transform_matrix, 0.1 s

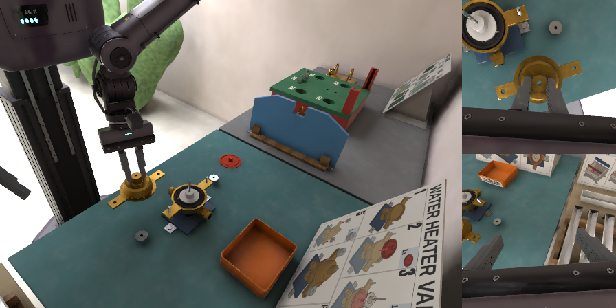R 386 -271 194, 74 30 -60, 42 -91 5, 110. L 374 -9 101, 31 -12 -94, -37 -93 0, 22. Base. Camera 799 -279 548, -42 68 -61, 80 59 11
right matrix: 0.531 0.418 0.737 0.386 0.293 -0.907 0.303 -0.271 0.795 0.055 -0.604 0.194; gripper: 0.110
left matrix: 0.875 -0.373 0.308 0.374 -0.352 -0.928 -0.124 -0.009 0.333 0.000 -0.943 0.101; gripper: 0.022
base: 0.000 0.000 0.000

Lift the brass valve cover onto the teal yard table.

right matrix: 0.531 0.418 0.737 0.385 0.294 -0.907 0.302 -0.270 0.795 0.056 -0.604 0.193
left matrix: 0.875 -0.373 0.308 0.369 -0.350 -0.928 -0.128 -0.011 0.334 0.004 -0.943 0.063; gripper: 0.000
